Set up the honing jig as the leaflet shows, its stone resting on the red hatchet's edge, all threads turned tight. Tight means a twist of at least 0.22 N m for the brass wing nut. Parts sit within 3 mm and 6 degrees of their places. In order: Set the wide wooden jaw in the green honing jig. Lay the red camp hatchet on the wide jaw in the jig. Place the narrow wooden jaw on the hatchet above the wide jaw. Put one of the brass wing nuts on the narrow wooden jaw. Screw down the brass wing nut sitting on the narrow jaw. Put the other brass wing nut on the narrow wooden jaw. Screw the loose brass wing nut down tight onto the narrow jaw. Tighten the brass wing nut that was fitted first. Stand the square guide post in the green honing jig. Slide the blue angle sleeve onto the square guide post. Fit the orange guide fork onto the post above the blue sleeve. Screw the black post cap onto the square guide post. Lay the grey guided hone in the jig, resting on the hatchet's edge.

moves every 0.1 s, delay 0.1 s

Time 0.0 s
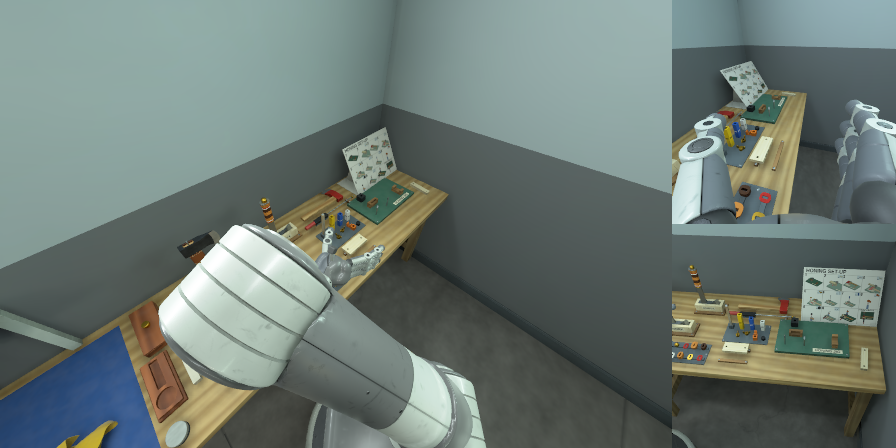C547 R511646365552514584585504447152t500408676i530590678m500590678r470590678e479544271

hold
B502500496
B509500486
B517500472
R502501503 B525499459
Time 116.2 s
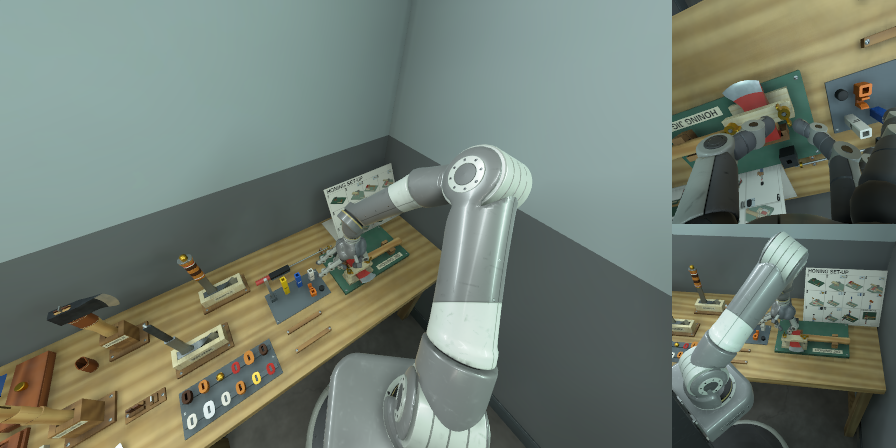C547 R511696376500600500402500480023t500475675i530625657m500522678r470623659e559556327

R500500500500500500500
hold
hold
hold
hold
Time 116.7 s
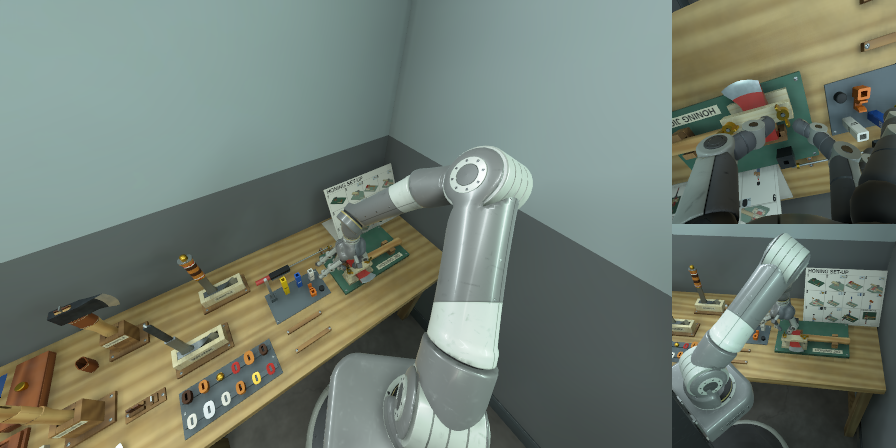C547 R510696376500600500402500478023t500475675i530625657m500522678r470623659e559557327

R500501500500503500500
R500502500500507501500
R500503500499510501500
R501504500499512500500m500501500r500502498
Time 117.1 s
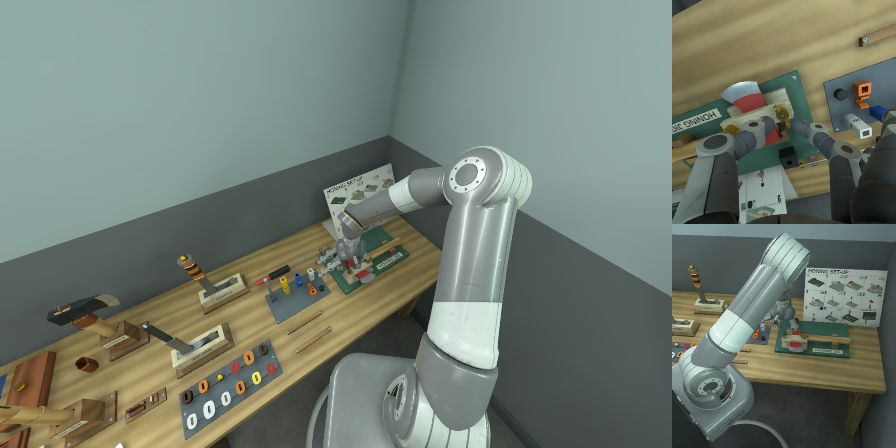C547 R510697376500600500401500485023t500475675i530625657m500522678r470623659e559557327

R500507500500510500500t500503499i500498502m500496499r500501499
R500509500500507500500t500501500i500500501m500499500r500502498
R500512500500504500500t500503499i500498502m500495498r500501499
R500513500t500507498i500494505m500489497r500498501
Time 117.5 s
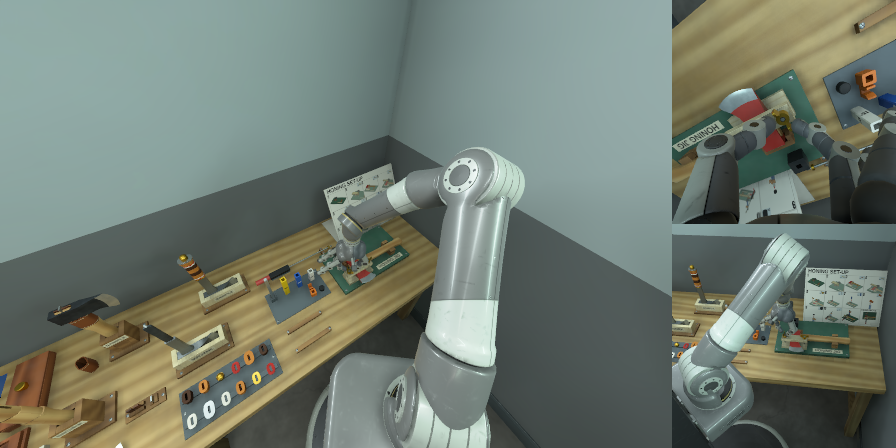C547 R510700376500600500400500499020t500477675i530625657m500520677r470622660e558558329

R500509500t500501500i500499500m500499500r500503497
Rt500503499i500500499m500496499r500501499
Rt500498502i500507494m500506503
Rt500497502m500506503r500503497
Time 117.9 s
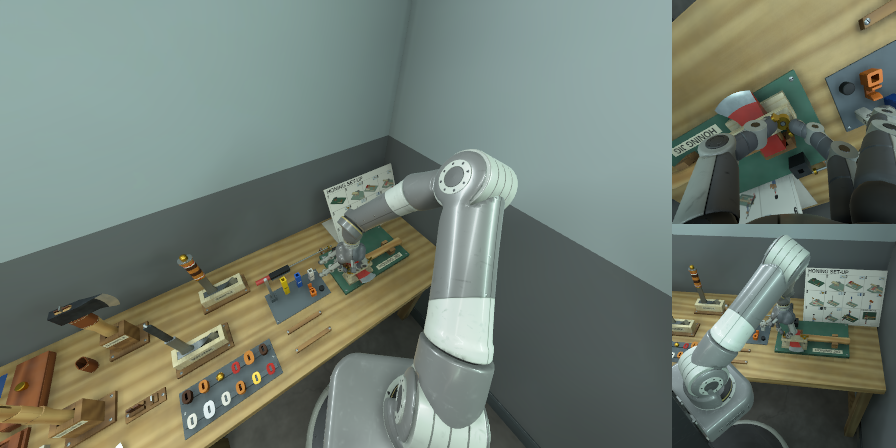C547 R510703376500600500400500500015t500479675i530617663m500517676r470619662e557560331

R500501500500502500500m500507503r500505496
R499501500500512500500m500502501
R500500500500522500500r500507494
R500501500500526500500m500499499
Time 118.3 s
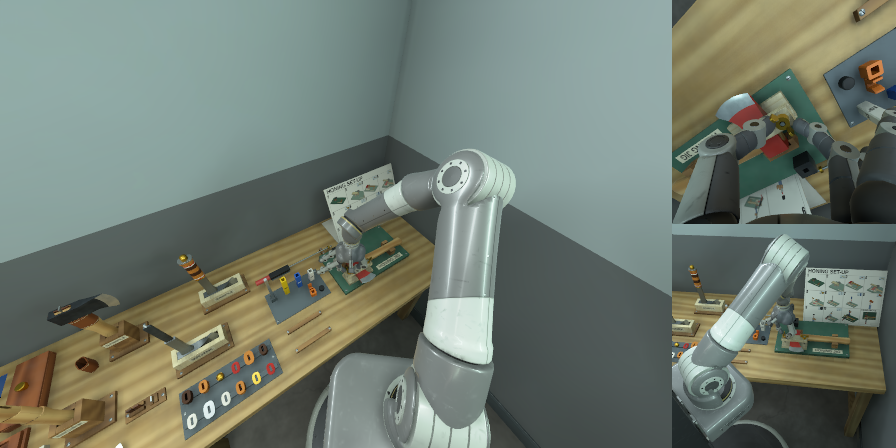C547 R510704377500600500401500512023t500476676i530624657m500523679r470621660e556560330

R500501499500527500500r500503497
R500501499500527500500m500498499
R499500499500527500500t500501500
R499500499500528500500m500497499
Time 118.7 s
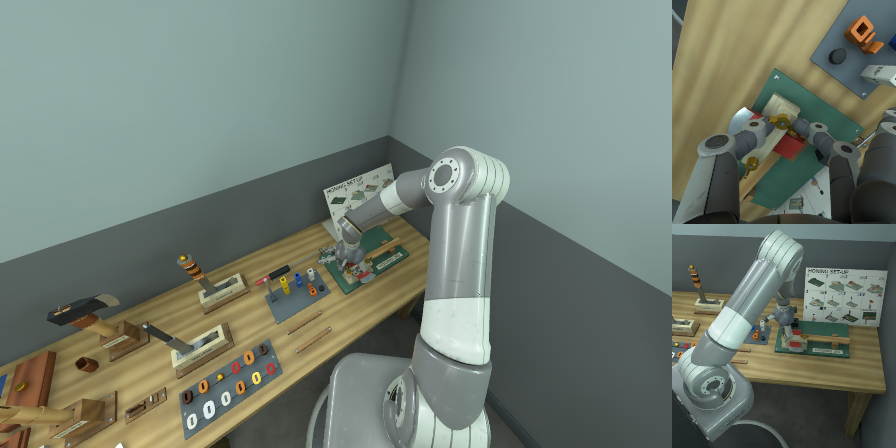C547 R511704377500600500414500551024t500475677i530625657m500523679r470624657e552558330

R499500499500527500500
R499500499500524500500t500502499m500496499
R499501499500521501500
R499500499500519501500t500503499m500495499
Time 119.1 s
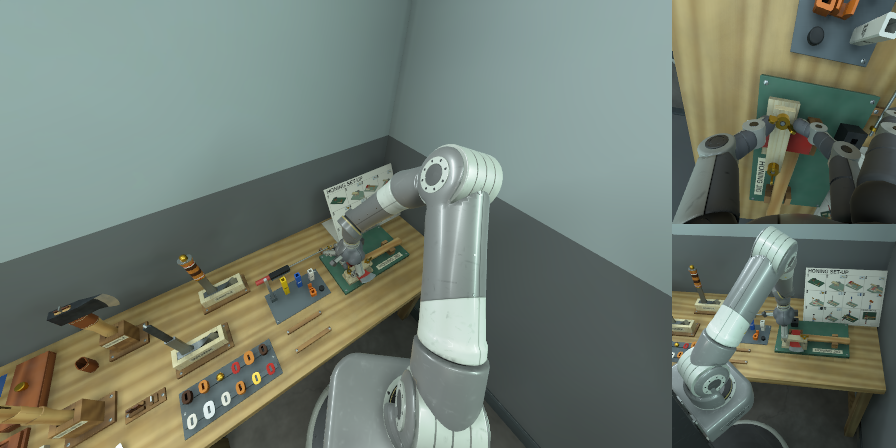C547 R511704377500600500439500579025t500475677i530625657m500523679r470625657e548556329

R499500499500518500500
R498500499500514500500m500495498
R498500499500509500500t500504499m500494498
R498500499500507500500
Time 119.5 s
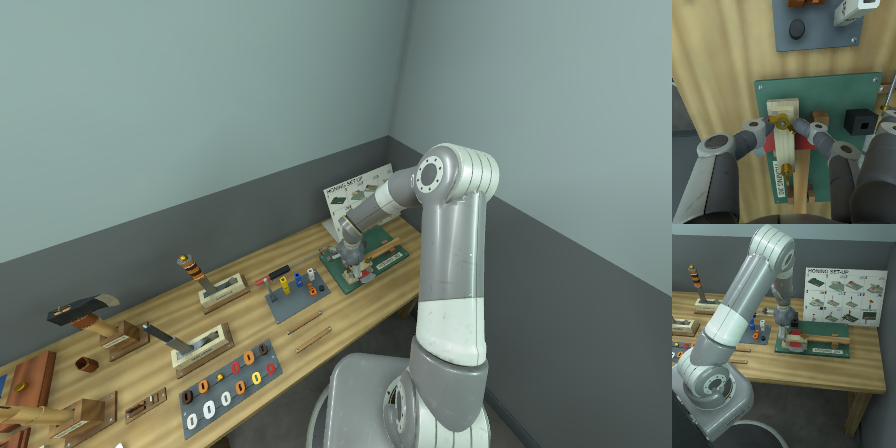C547 R511704377500600500458500591025t500475676i530625657m500523679r470625657e546555328

R498500499500507500500t500505498
R498500499500507500500m500493498
R498500499500508500500
R498500499500513500500m500492498
